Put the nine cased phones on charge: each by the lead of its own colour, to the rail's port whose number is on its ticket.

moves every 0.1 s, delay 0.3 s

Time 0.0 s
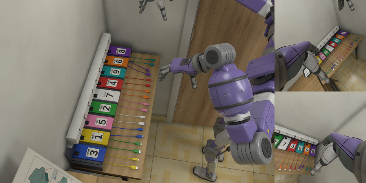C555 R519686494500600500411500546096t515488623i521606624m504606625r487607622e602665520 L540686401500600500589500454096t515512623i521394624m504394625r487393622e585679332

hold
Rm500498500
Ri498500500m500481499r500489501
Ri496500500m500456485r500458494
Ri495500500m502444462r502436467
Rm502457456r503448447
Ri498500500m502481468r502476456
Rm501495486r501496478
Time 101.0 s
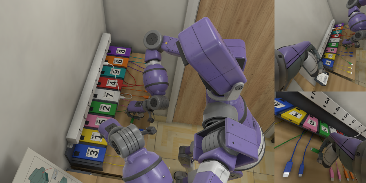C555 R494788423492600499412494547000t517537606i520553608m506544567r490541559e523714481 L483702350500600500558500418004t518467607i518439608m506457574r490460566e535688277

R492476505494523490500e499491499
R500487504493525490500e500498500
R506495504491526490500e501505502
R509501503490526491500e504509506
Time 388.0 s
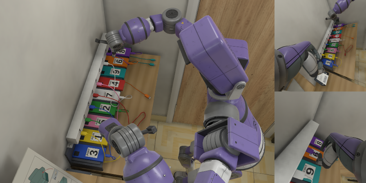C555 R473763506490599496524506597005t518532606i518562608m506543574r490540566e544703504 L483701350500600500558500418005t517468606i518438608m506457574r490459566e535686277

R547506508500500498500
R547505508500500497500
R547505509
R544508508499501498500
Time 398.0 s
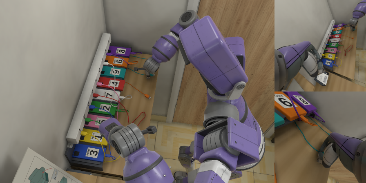C555 R518803500499600495508506600000t518536606i519558608m507544572r490541564e568714514 L484701350500600500558500418005t517468606i518438608m506457574r490459566e535687277

hold
R500501500
hold
R501499500i500500501
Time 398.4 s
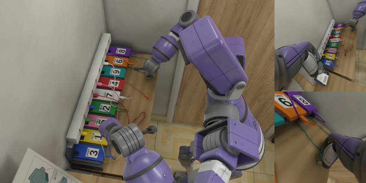C555 R518803500499600495508506600005t518533607i518562607m507544574r490540566e568714514 L484701350500600500558500418005t517468606i518438608m506457574r490459566e535687277

R501496500500499500500
R500489501500497500500i500499501
R497482501500494500500i500499500
R492474502499486501500
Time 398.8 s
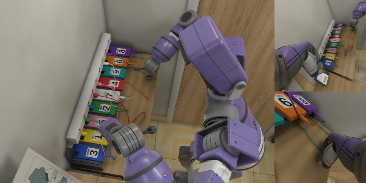C555 R518803500499600495508505600005t518533607i518563608m507544574r490540566e569714514 L484701350500600500558500418005t517468606i518438608m506457574r490459566e535687277

R485468503499477501500
R479463505499469501500
R475461505498464501500i500499500
R474460505497462501500
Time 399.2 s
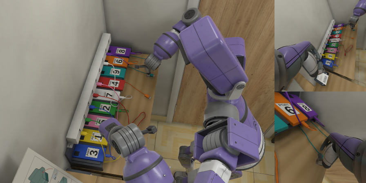C555 R516793501499600494492506599005t518533607i518562608m507544574r490540566e575709516 L483701350500600500558500418005t517468606i518438608m506457574r490459566e535687277

R476463504497462501500
R482470503497461500500
R490478502497459499500
R498486501496458498500
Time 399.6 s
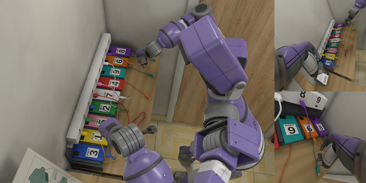C555 R505777502502600491442509581005t518533607i518561608m507544574r490540566e586704517 L484701350500600500558500418005t517468606i518438608m506457574r490459566e535687277

R506495499496459496500
R510499498497457496500
R513500497498457497500
R515501497498458499500
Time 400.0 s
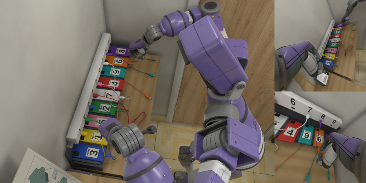C555 R502768503509599489410513541005t518533607i518561608m507544574r490540566e592703517 L484701350500600500558500418005t517468606i518438608m506457574r490459566e535687277

R516503496498457499500
R514509497498457499500
R510516497498457499500
R506523497499456499500e470501500
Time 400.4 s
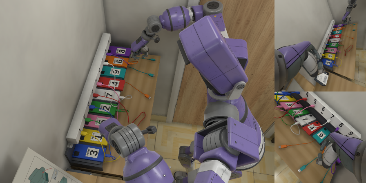C555 R507768502519598495404517480005t518533607i518561608m507544574r490540566e594703517 L483701350500600500558500418005t517468606i518438608m506457574r490459566e535687277

R502529498499457499500
R500531499499458499500
R501534498499461498500
R500532499500467499500
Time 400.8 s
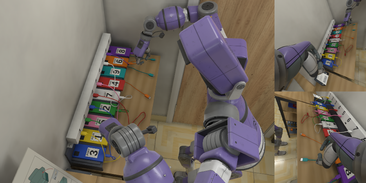C555 R512775501520598505435517426005t518533607i518561608m507544574r490540566e586704517 L484701350500600500558500418005t517468606i518438608m506457574r490459566e535687277

R500530499500476500500
R501523499500485500500
R501517500500493500500
R500510500499498500500
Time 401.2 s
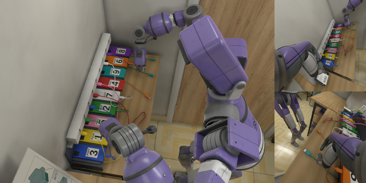C555 R512788501517598514486517402005t518533607i518561608m507544574r490540566e570708515 L483701350500600500558500418005t517468606i518438608m506457574r490459566e535686277

R500505500
hold
hold
R500500500
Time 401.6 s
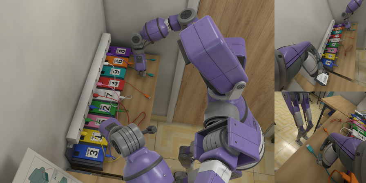C555 R512796501515598515499516401005t518533607i518561608m507544574r490540566e565712513 L484701350500600500558500418005t517468606i518438608m506457574r490459566e535686277

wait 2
R501500500499502500500
R502501501499504500500
R504503502498509500500e506498502
R506504502496513501500e511498504
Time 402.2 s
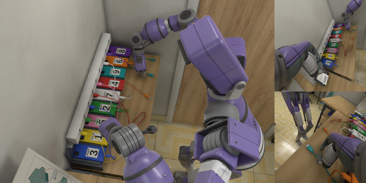C555 R512797501515598515499515401005t518533607i518561608m507544574r490540566e565712513 L484701350500600500558500418005t517468606i518438608m506457574r490459566e535686277

R507504503496516501500
R508505502496517501500
R508505502496516502500
R507506502496514502500
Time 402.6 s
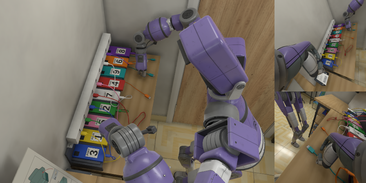C555 R514798501516598508484511402005t518533607i518561608m507544574r490540566e568711514 L483701350501600500558500418005t517468606i518438608m506457574r490459566e535686277

R505508501498509501500
R502509500499504500500
R501508500
R500504500
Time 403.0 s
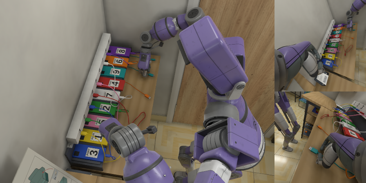C555 R517801502515599500462505408005t518533607i518561608m507544574r490540566e576712516 L484701350500600500558500418005t517468606i518438608m506457574r490459566e535687277

R500502500
hold
hold
Rt500502500i500497500
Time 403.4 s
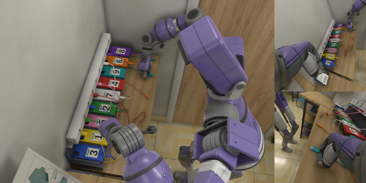C555 R518803502515599499461505408004t518533607i518561608m507544574r490540566e576713516 L484701350500600500558500418005t517468606i518438608m506457574r490459566e535687277

Rt500504500i501495500
hold
Rt500503500i501495501
Rt500502500i500496501
Ri500495500
Rt500498499i500499499
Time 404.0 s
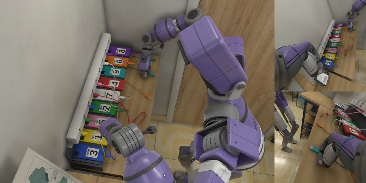C555 R518803502515599499461505408000t518536607i519556608m507544574r490540566e575713516 L484701350500600500558500418005t517468606i518438608m506457574r490459566e535687277

R500502501t500503498i501496498m500500498r500500498
Rt500506496i501493496m500500497r500500497
R500501500t500508497i501493497m500500497
Rt501506498i501495498m500500497r500500497
Rt501503499i501497499m500500497r500500497
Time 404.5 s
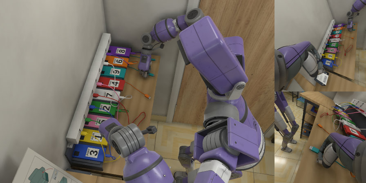C555 R518803502515599499461505408000t518536606i519553607m507544574r490540566e575713516 L484701350500600500558500418005t517468606i518438608m506457574r490459566e535687277

Rt501504499m500500497
R501502500m500500497r500501498
hold
R501501500
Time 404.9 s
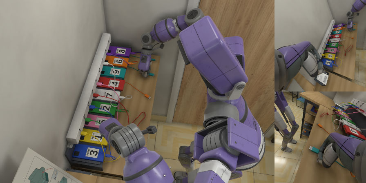C555 R518803502515599499461505408000t518537606i519552607m507544570r490540562e575713516 L484701350500600500558500418005t517468606i518438608m506457574r490459566e535687277

hold
hold
R500500500t500504498m500500501
R500499500i500496498m500500502r500500501
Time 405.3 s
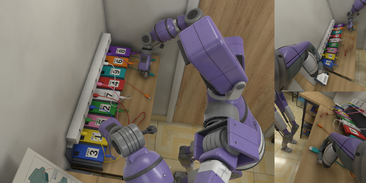C555 R518803502515599499461505408000t518537606i520552607m507544567r490541560e575713516 L484701350500600500558500418005t517468606i518438608m506457574r490459566e535687277

R500496500500501500500
R500492500
R498486499500503500500r500500501
R496482497500507500500
R492479495501513500500
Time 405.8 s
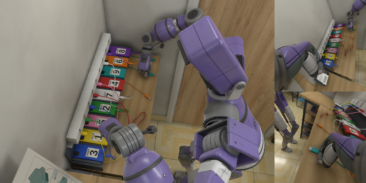C555 R518803502515599499460505408000t517537606i519552608m507544569r490541561e576713516 L483701350500600500558500418005t517468606i518438608m506457574r490459566e535687277

R489477494501520499500
R485476492501525499500
R483476492501528499500
R484477495500530500500
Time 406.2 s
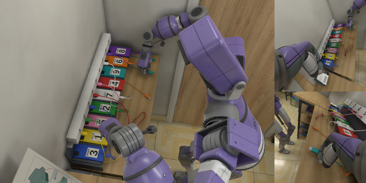C555 R515794500515599498447506415000t517537606i519552608m507544569r490541562e582709517 L484701350500600500558500418005t517468606i518438608m506457574r490459566e535687277

R486479499500531500500
R487480502499532500500
R488481504499532501500
R489483506499532501500
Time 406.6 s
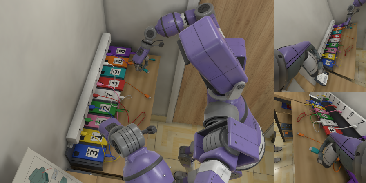C555 R508784498514599493417508445000t517537606i519552608m507544569r490541562e588706517 L483701350500600500558500418005t517468606i518438608m506457574r490459566e535687277

R489484507500531501500
R488484508500532501500t501506497i501495497
R489485508500532501500
R489487510500532501500t501507496i501493496m500500499r500500499
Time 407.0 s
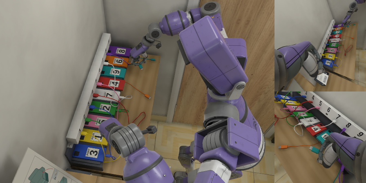C555 R503776500508599487401506488000t517537606i519552608m507544569r490541562e593704517 L484701350500600500558500418005t517468606i518438608m506457574r490459566e535687277

R490490513500532501500
R490492515500532501500t501508496i502492496m500500498r500501498
R490494515501531501500t501509496i502492495
R490494516501532501500e481497501
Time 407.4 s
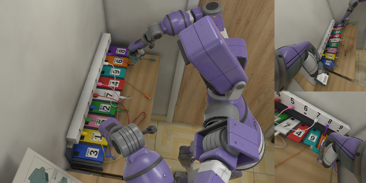C555 R499770503501599485404505529000t517538606i519552608m507544569r490541562e593704517 L484701350500600500558500418005t517468606i518438608m506457574r490459566e535687277

R490495515501532501500t501511494i499491494m500500499r500500499e477498499
R489496515501532501500e473501498
R491501513500531500500t502512494i501489493m500501498r500500498e471501497
R490500513500530500500
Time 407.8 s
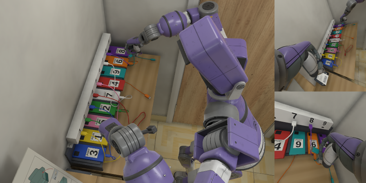C555 R494768509493599487428504569000t517538606i521552608m507544567r490542560e587704518 L484701350500600500558500418005t517468606i518438608m506457574r490459566e535687277

R490499512501530500500t503513493i502488492r500501498
R489500512501530500500
R487501511501528500500t503514492i503486491m500500499
R485502509500524499500
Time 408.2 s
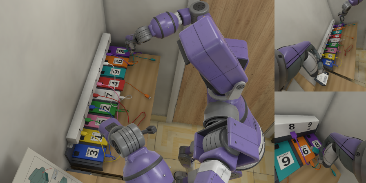C555 R489766516487599492467503594000t516538606i519552608m507545565r490542558e576704517 L483701350500600500558500418005t517468606i518438608m506457574r490459566e535687277

R482502507500520499500
R482502505500515500500t503515491i503486490m500500499r500500499
R484502503501510500500
R488502502501506500500e483499491
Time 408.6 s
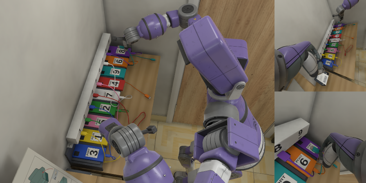C555 R484767521486599499508503600000t516538607i519551609m507545564r490543557e562705513 L484701350500600500558500418005t517468606i518438608m506457574r490459566e535687277

R492501501501504500500t502512493i502489492m500500499
Rt502508496i502493495r500501499
R499501500
hold
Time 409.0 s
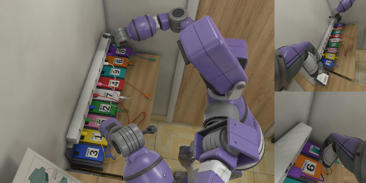C555 R477768523486599501525502597000t516538607i519551609m507545563r490543556e551706508 L484701350500600500558500418005t517468606i518438608m506457574r490459566e535687277

R500500500
hold
hold
hold
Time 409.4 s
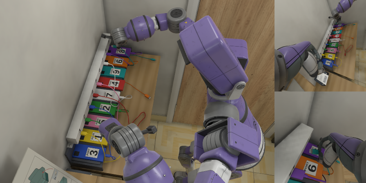C555 R476768523486599502527502596000t516538607i525550608m507545563r490544555e550706507 L484701350500600500558500418005t517468606i518438608m506457574r490459566e535687277

hold
hold
R499499500
hold
